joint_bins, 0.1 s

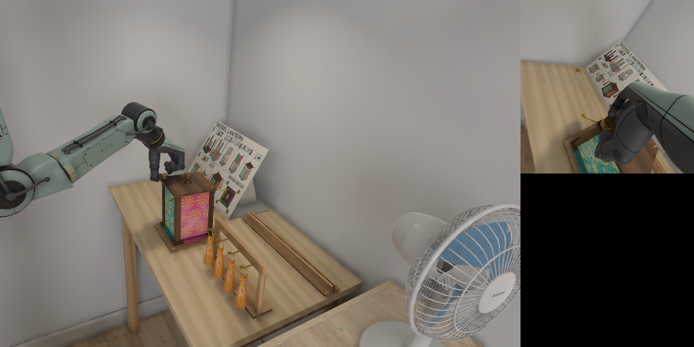R joints -34 -1 113 8 -73 -12, 459 309 195, 3 3 -100, 70 72 4, 18, tips 22 30 128, 23 82 130, 8 52 90, -14 48 80. Torso joints 819. Base. Camera 340 -715 660, 37 84 -39, 93 -36 10

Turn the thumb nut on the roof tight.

135 133 123 146 120 99 40 128 128 128 128 128 128 128 128 128 128 128 128 128 128 128 128
